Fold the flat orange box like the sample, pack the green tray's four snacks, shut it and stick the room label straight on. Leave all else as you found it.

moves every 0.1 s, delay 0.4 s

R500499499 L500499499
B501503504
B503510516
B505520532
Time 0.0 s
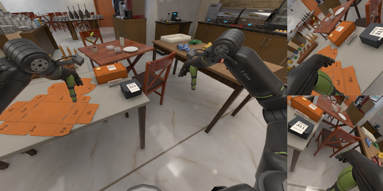C542 R554575356500600500478500597096t515488623i521606624m504606625r487607622l472604602e610568294 L427575342500600501521501402096t515512623i521394624m504394625r487393622l472396602e384565271 E486541

B507530547
B508539558
B509544566
B509546570
B509545570
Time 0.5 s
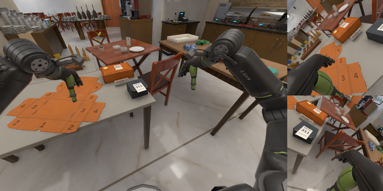C542 R553575356500600499477500597096t515488623i521606624m504606625r487607622l472604602e608568294 L426575342499600500521500402096t515512623i521394624m504394625r487393622l472396602e382565270 E486541

B509543566
B508538559
B507531548
B505522535
R503499499 B503512519
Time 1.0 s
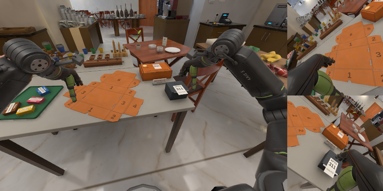C542 R554575356500600499477501597096t515488623i521606624m504606625r487607622l472604602e611568293 L427575342500600500521500402096t515512623i521394624m504394625r487393622l472396602e384565271 E486541

hold
hold
hold
hold
L496500499
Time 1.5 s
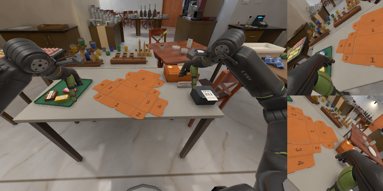C542 R555575356501600500478501597096t515488623i521606624m504606625r487607622l472604602e612568294 L428575342500600501521500402096t515512623i521394624m504394625r487393622l472396602e385565271 E486541

hold
hold
hold
hold
E508502
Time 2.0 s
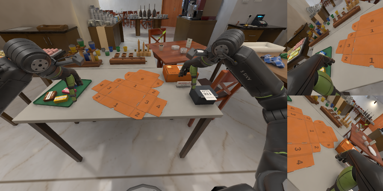C542 R554575356500600499477501597096t515488623i521606624m504606625r487607622l472604602e611568294 L427575342500600500521500402096t515512623i521394624m504394625r487393622l472396602e384565271 E486541

E531506
E558511
E575513
E569512
E545508
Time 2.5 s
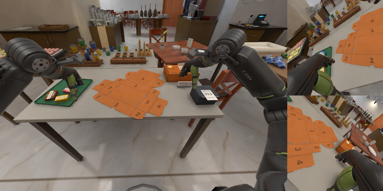C542 R558575354500600500481500598096t515488623i521606624m504606625r487607622l472604602e613567290 L431575345500600500518500402096t515512623i521394624m504394625r487393622l472396602e385565275 E488542

hold
hold
hold
hold
hold
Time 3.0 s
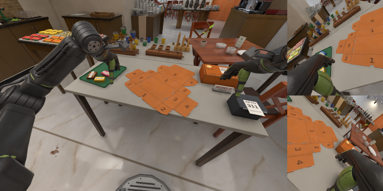C545 R594574331500600499511501599096t515488623i521606624m504606625r487607622l472604602e626566253 L469574360500600500488500401096t515512623i521394624m504394625r487393622l472396602e405564307 E505545

hold
Lt501500500i500499500
Lt524485503i501491496m500495499r500499500
Lt552455494i503480490m500483497r499490497l498497498
Lt558426475i505465476m500470490r498479491l496495496
Lt530411456i505468475m500463481r496475486l492488490
Lt494426457i503482483m500476486r496475481l490482483
Lt480456473m501487490r497484486
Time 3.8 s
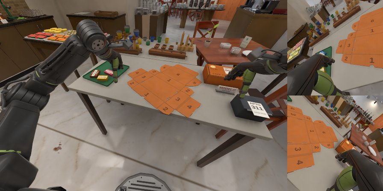C545 R594574330500600499512500599096t515488623i521606624m504606625r487607622l472604602e627566252 L470574360500600500487500401095t540498625i522387621m504387625r487390621l472395602e406564308 E506545

Lt484482490i500500499m501493494r499494495l496495495
Lt493499501i495513512m500508506r500504504l498498498
Lt494515509i491544525m499550520r501529517l500513509
Lt486530512i491574524m500594501r504577510l507550514
Lt475542505i496574511m502591461r507593472l515576490
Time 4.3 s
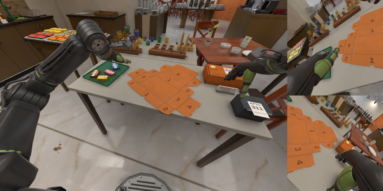C545 R594574330500600499512500599096t515488623i521606624m504606625r487607622l472604602e627566252 L470574360500600500487500401030t561400576i526360601m505350606r483359601l462380589e406564308 E506545

Lt470541495i499547500r506568451l514564463
Lt478528494r503525457l514529458
Lt487515495i500505499l506505479
Lt496504498m500500495r500500494l501501493
Rt501501500i500501500 Lt497503498i500503499m500500496r500499496l501500497
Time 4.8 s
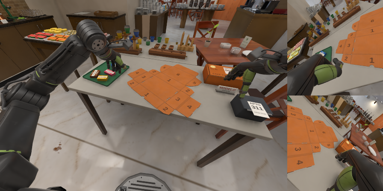C545 R594574330500600499512501599096t515488623i521606624m504606625r487607622l472604602e627566252 L470574360500600500487500401000t535440586i517443627m506454586r489458587l473457584e406564308 E506545

Rt524515503i501509496m500505499r500501500 Li501504499l500500497
Rt552545494i502520490m500517497r499510496l499503498
Rt558573475i505535476m500530490r498521491l496505496
Rt530589456i505532475m500537481r496525486l491512490
Rt495574457i503518483m500529481r496526482l489518483
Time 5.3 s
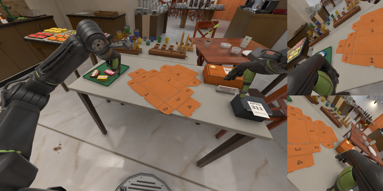C545 R594574330500600499512500599096t520491624i521607624m504607625r487607622l472604602e627566252 L470574360500600500487500401000t522456580i517450625m506456575r490460566l478461560e406564308 E506545

Rt480544473m501515488
Rt484518491i500500499m501503497r499505496l496505495
Rt495500501i496487512m500488509r500495504l499502498
Rt494486510i491456525m499444521r501469517l501487510
Rt486471512i491427524m500405496r504422508l507450515
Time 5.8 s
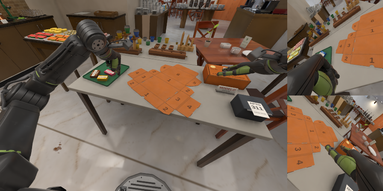C545 R594574330500600499512501599035t566596578i526641601m504651605r483641602l462619590e627566252 L470574360500600500487500401000t521456580i517452625m506456574r490459566l478462560e406564308 E506545

Rt474460506i496426511m502411464r507408469l514424491
Rt469459496i499453500m503450453r506434451l514435462
Rt478473492i501480497r503477456l514471456
Rt487484494i500495499l505496475
Rt495496496m500499495r500500493
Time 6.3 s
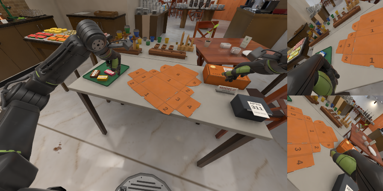C545 R594574330500600499512501599000t545575588i516572629m504558606r487563611l464568605e627566252 L470574360500600500487500401000t521456580i517452625m506456574r490459566l478462560e406564308 E506545

Rt498498499i500497499r500500498
R497499500500500501500t498498499i500495499
R494500501500500503500
R490502502500501506500l500500499
R486504503501501510500e500502499
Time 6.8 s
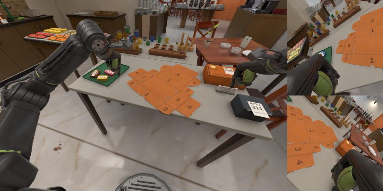C545 R594574330500600499512500599000t523546581i517552626m506544575r490540566l477539560e627566252 L470574360500600500487500401000t521456580i517452625m506456574r490459566l478462560e406564308 E506545

R481504503501502513500e500502499
R477504504500503516500e500503499
R472504505499503519500e498506502
R469504505498504523500e499506500
R466503504497505526500e498506501
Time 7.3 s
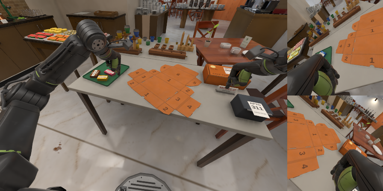C545 R588575332486599500514502599000t521544580i517547624m506543574r490540566l477539559e626567252 L470573360500600500487500401000t521456580i517452625m506456574r490459566l478462560e406564308 E506545

R464501504495506529500e498507501
R462498504493508533500e497508502
R462495504490510536500e498509500
R464491504487511539500e498509499
R467488505484512541500e498510499
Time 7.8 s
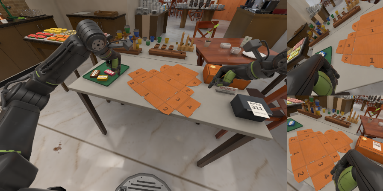C545 R570577335445583499519513597000t521544580i517547624m506543574r490540566l477539559e626571253 L470574360500600500487500401000t521456580i517452625m506456574r490459566l478462560e406564308 E506545

R471485507480513544500e498511498
R477483510476514546500e497511499
R486482514473515548500e497512498
R494484517469516550500e497513497
R503489521466517552500e497514496
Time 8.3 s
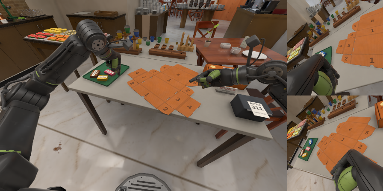C545 R550570339403524503515552584000t521544580i517547624m506543574r490540566l477539559e624576253 L470574360500600500487500401000t521456580i517452625m506456574r490459566l478462560e406564308 E506545

R512495525463517553500e496513497
R521504528461517555500e496514497
R528514530460517556500e496514496
R531523529461517558500e494515498
R526517527467517556500
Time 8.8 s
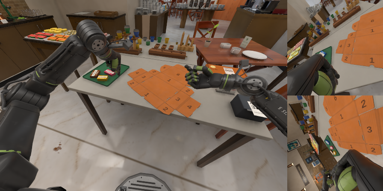C545 R550561351426448543466583544000t521544580i517546624m506543574r490540566l477539559e623582251 L470574360500600500487500401000t521456580i517452625m506456574r490459566l478462560e406564308 E506545

R514505523476516549500
R502495519482515542500
R496497515483514538500e484509522
R492504511481513535500e482510522
R487514507478512532500
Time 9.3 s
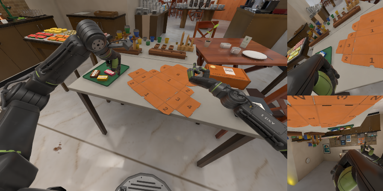C545 R566569368507454589409533524000t521544580i517546624m506543574r490540566l477539559e619589252 L470574360500600501487500401000t521456580i517452625m506456574r490459566l478462560e405564308 E506545

R484520502476511530500
R490522497476512531500e485504517
R502519492479515534500e490502512
R513515490483519535500e494501507
R518511488486521534500e496500505
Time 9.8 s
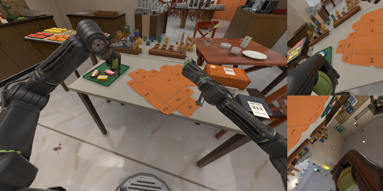C545 R563576374544506590412485544000t521544580i517546624m506543574r490540566l477539559e610594264 L470574360500600500487500401000t521456580i517452625m506456574r490459566l478462560e406564308 E506545

R518508487489522533500e497499504
R516508486491523531500e497500504
R514506485493523529500e496501504
R512506484495522527500e496501503
R511505484496521525500e497501503
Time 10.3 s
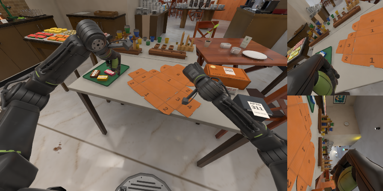C545 R569587367548561563453457577000t521544580i517546624m506543574r490540566l477539559e607594268 L470574360500600500487500401000t521456580i517452625m506456574r490459566l478462560e406564308 E506545

R510504485497521522500e497500504
R509503486497520520500e497500504
R508502486498518518500e497499503
R506502487499517516500e498500502
R505502488499516513500e498500503
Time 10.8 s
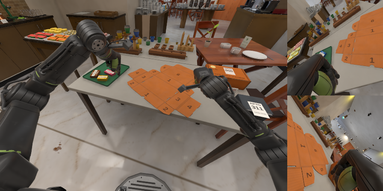C545 R574591358533585540510454588000t521544580i517546624m506543574r490540566l477539559e606594269 L470574360500600500487500401000t521456580i517452625m506456574r490459566l478462560e406564308 E506545

R505501489499514511500e498500503
R504500490499511509500e498500502
R503500492500509507500e499500501
R502500494500507506500e499500501
R502500495500505504500
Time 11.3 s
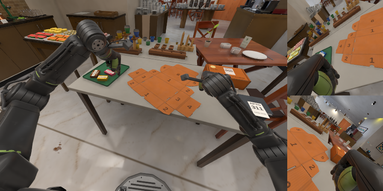C545 R577593352518593531548464580000t521544580i517546624m506543574r490540566l477539559e605594270 L470574360500600500487500401000t521456580i517452625m506456574r490459566l478462560e406564308 E506545

R501499497500503502500
hold
hold
hold
hold
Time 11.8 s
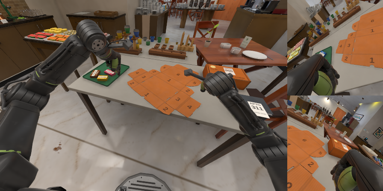C545 R578594349513595530561469573000t521544580i517546624m506543574r490540566l477539559e605595270 L470574360500600500487500401000t521456580i517452625m506456574r490459566l478462560e406564308 E506545

R500498498
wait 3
R500516498 L518503511505504498500
R499534498 L537507522510508496500
R499542499 L546510527512509496500
R499538499500500500500e501513485 L546509528512509496500
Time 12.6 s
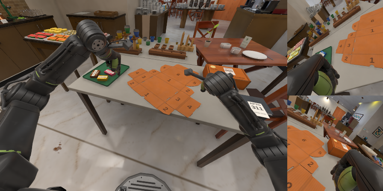C545 R578593349513595529561469573000t521544580i517546624m506543574r490540566l477539559e605595271 L470574360500600500487500401000t521456580i517452625m506456574r490459566l478462560e406564308 E506545

R499523498 L545510527512509495500
L544509527512509495500
R500499499 L543509527513509495500
L544509528513509495500
L544511528513510495500e528509505
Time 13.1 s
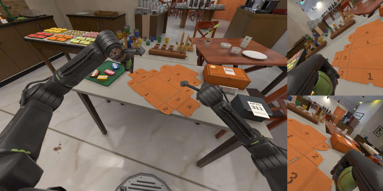C545 R578611348513595529561469573000t521544580i517546624m506543574r490540566l477539559e605602263 L490578372508598517474518405000t521456580i517452625m506456574r490459566l478462560e418570312 E506545

L544512528513510495500
L542515527513509495500
L540521525512509495500
L532532520512509495500
L522542514512509495500
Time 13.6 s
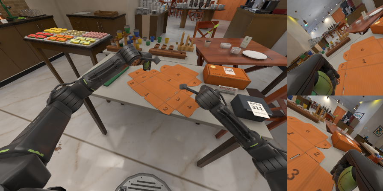C545 R578611348513595529561469573000t521544580i517546624m506543574r490540566l477539559e605602263 L515584388521592535461540417000t521456580i517452625m506456574r490459566l478462560e433575315 E506545

L510550506509506496500
L502549501505503497500
L499532499
hold
L499499499501500500500
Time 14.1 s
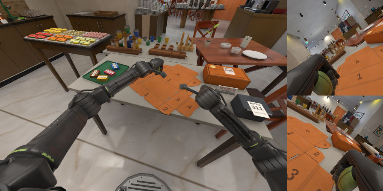C545 R578611348513595529561469573000t521544580i517546624m506543574r490540566l477539559e605602263 L533600399535581547453559434000t521456580i517452625m506456574r490459566l478462560e445586312 E506545

hold
hold
hold
hold
R498499500 L498498499
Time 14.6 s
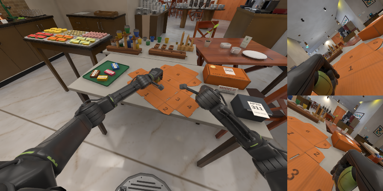C545 R578611348513595529561469573000t521544580i517546624m506543574r490540566l477539559e605602263 L534611399537579549453562437000t521456580i517452625m506456574r490459566l478462560e446591309 E506545

hold
L498498499
hold
R499498499
hold
R499504499 L499504498
R499518498 L500516497
R499525497 L500523497
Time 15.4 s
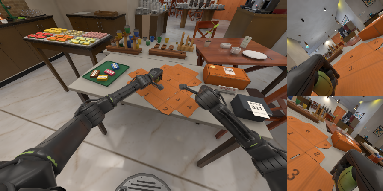C545 R577611348513595529561469573000t521544580i517546624m506543574r490540566l477539559e605602263 L533611399537579549453562437000t521456580i517452625m506456574r490459566l478462560e446591309 E506545

R499520498 L500519498
R499511499 L499510499
R499504499 L499506498
R501504500499499500500i500502501 L498505497499502501500
R504503501499495500500 L495504494499505501500i500503499
R506503502499492500500 L491504489500507500500
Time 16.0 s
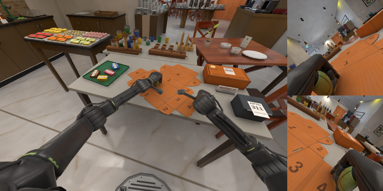C545 R577620348513595530561469573000t521544580i517546624m506543574r490540566l477539559e604605259 L533618399537578550453562437000t521456580i517451625m506456574r490459566l478462560e447595307 E506545

R508503502499490500500i499504501 L488504485500507500500
R508503501499489500500 L487503482499507500500
R507503501499488499500i499506502e517488487 L487503480499506501500i501507498
R505503501499488499500 L486503478499505501500i501508498
R504503500500488500500i499506502 L486503476499504501500i501509497
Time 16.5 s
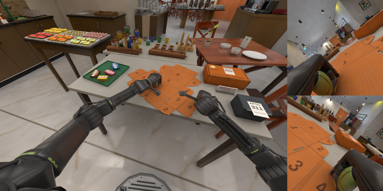C545 R579620349510595531555469578000t521544580i518544623m506543574r490540566l477539559e608603256 L531619396541578547449563441000t521456580i516447626m506456574r490459566l478462560e440593309 E506545

R502503498500488500500 L486503474499504500500
R500503497499489500500i499504501 L485503473499504500500
R498503495499490500500i499505501 L485503473499505501500i501509497
R496503493499490500500i499505501 L486503472499505501500e473495492
R495502490499491500500i500497499 L486503472499505500500i502510497
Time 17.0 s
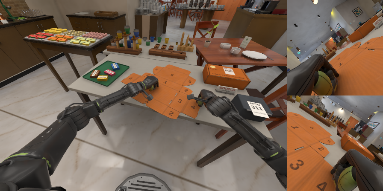C545 R582620350504595532536468588000t521544580i517549625m506543574r490540566l477539559e616597250 L525619385545578543443562446000t521456580i516447626m506456574r490459566l478462560e426594306 E506545

R493502488499492500500 L487503471499506500500i502511496
R493502486499493500500i501492498 L487503471499506501500i502513495
R492502485499494500500i501493498 L488504472499507501500
R492503483499496500500 L488505473498507501500i501508497
R492503481499497500500i501495498 L489504474498507501500
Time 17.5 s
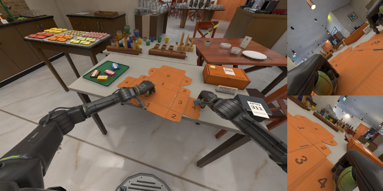C545 R580620346498595532520469593000t521544580i516555626m506543574r490540566l477539559e620593245 L517619372549578539439563451000t521456580i517449625m506456574r490459566l478462560e412593301 E506545

R493503480499498500500 L490505475499506500500t500499500i501508497
R493503480i501495498 L491505477499506500500i501507497
R494503483499499500500i501494498 L493504482499505501500
Ri500499499 L496504490i501507497
Ri501493497
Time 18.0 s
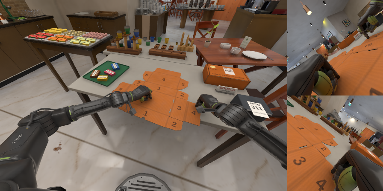C545 R576620339495595532513469594000t521544580i517550625m506543574r490540566l477539559e623590239 L512619359553578533433562459000t521456580i517454624m506456574r490459566l478462560e402588298 E506545

R499503499i500496498
Ri502491497
R499503498i501495498 L499503498499502501500
Ri502489496 L499498498499506500500
R499503498i501492496 L499494499499509500500i500503499
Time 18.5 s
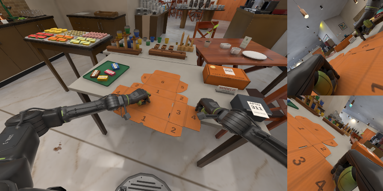C545 R574620334495594532512468594000t521544580i517548624m506543574r490540566l477539559e624589236 L510619353554578531431562463000t521456580i518455624m506456574r490459566l478462560e399586297 E506545

Ri501492496 L499490501500509500500
Ri501492496 L501489506500508500500i500499500
Ri501493497 L504493514i499497501
L506498521i500499501
Ri500495497 L506504521i500498501
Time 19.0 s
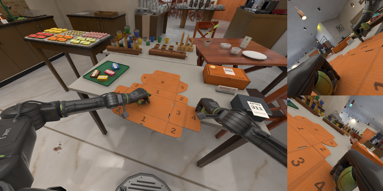C545 R574620334495595532512469594000t521544580i518542622m506543574r490540566l477539559e624589236 L510617353557579525428562469000t521457580i518457623m506456574r490459566l478462560e400572303 E506545

Ri500496498 L504508516i500498501
R499504498i501494497 L502510508i499497501
Ri500498499 L501509501
Ri501497499 L500505499
R501504500499498499500 L499504495500497500500
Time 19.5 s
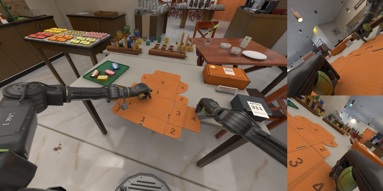C545 R574620334495595532512469594000t521544580i519538620m506543574r490540566l477539559e624589236 L512617361558579521426562473000t521456580i518454624m506456574r490459566l478462560e409564309 E506545

R503504505499493499500i500498499 L499504488500493500500
R505504506499491499500t500501500i499501500 L497503482499491501500
R503504500500492500500i499503500 L495503480499492501500
R501504496500495500500i499502500 L494502484500495501500
R500504496i498503501 L496502491i501504499
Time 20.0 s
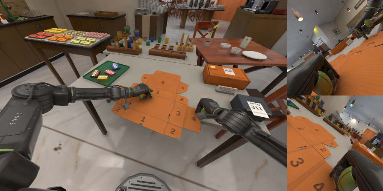C545 R574620334494595532509469595000t521542581i519537620m506543574r490540566l477539559e625588236 L513619362558578524428562471000t521456580i517451625m506456574r490459566l478462560e407570308 E506545

hold
Ri499500500 Li501506498
hold
R500499499i499499500 L499499498i501507498
R500489499 L499493498i501506498
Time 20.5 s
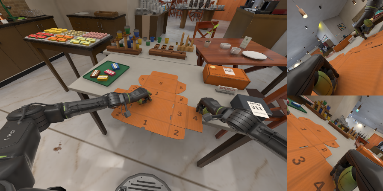C545 R575620334491595531499469595000t521544581i518542622m506543574r490540566l477539559e626585235 L511619355555579529430562464000t521456580i517449626m506456574r490459566l478462560e401582300 E506545

R499479504499502503500i499499499 L497488493i501507498
R495475513497505508500i499502501 L492487483500501500500
R491477520494507512500i499503501 L489490473500502500500i500499500
R490478523494508514500i499504502 L488495470500503500500i499497501
R491479524494508515500i500503501e489505529 L489500470500503500500
R492479524494508515500i500502501 L490504469500503500500
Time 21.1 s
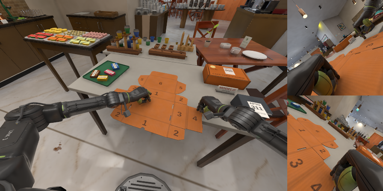C545 R575615335489595530503470595000t521544581i518541622m506543574r490540566l477539559e625584238 L510616353554579529430561464000t521456580i518455624m506456574r490459566l478462560e397581298 E506545

R496481525494508514500i500502501 L492506475
R501484527495508514500 L496507487
R507488528495508514500i499502501 L499506496500501500500
R513493528494509514500 L500505499
R517496528494509514500 L500505499
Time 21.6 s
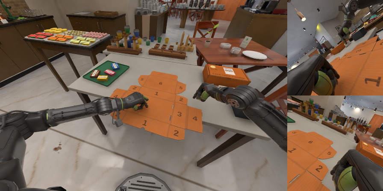C545 R570604348467592522523485596000t521544581i518546624m506543574r490540566l477539559e620588254 L504616338555579526428561467000t521456580i517452624m506456574r490459566l478462560e389583289 E506545

R518497527495508514500 L500505499
R518497527495508514500 L500505499
R518498527494508514500 L500506499
R514498522495507511500 L500506500
R507499511498504506500
